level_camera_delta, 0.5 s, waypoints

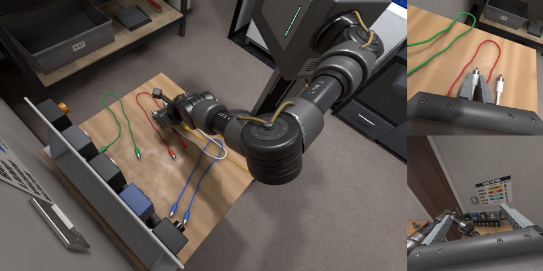R 23 155 673, -36 7 -93, -93 8 37, 110. L -70 683 463, -52 77 38, 59 0 81, 14. Base. Camera 699, 12 86 49, 99 -14 0

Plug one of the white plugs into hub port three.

R500500500 L500500500499499500486 B500500500
